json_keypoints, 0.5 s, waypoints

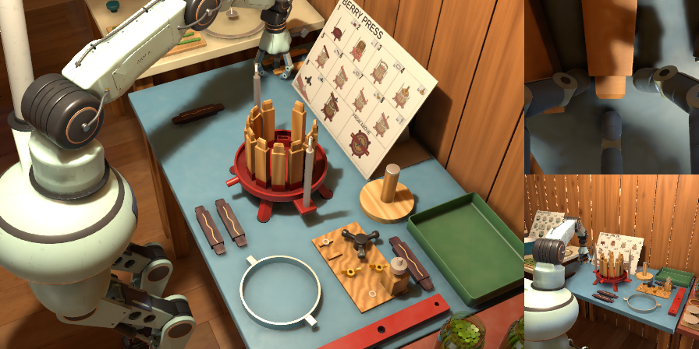R 584 312 15, 0 1 -100, -59 -81 0, 40, tips 0 -28 146, 24 14 146, -24 14 147. Base. Camera -53 -998 1136, 28 62 -73, 91 -42 -1
{"arm": {"points": [584.0, 311.0, 134.8, 601.6, 335.7, 14.9, 566.5, 287.5, 14.7], "thumb": [0.0, -28.0, 146.0], "index": [24.3, 14.1, 146.4], "middle": [-23.8, 13.5, 146.6]}, "base": [0.0, 0.0, 0.000]}

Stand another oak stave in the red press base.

{"arm": {"points": [584.1, 311.0, 133.9, 597.1, 329.4, 14.0, 571.3, 293.9, 13.7], "thumb": [0.0, -18.8, 145.3], "index": [13.9, 8.0, 144.8], "middle": [-13.0, 7.8, 144.9]}, "base": [0.0, -0.1, 0.000]}
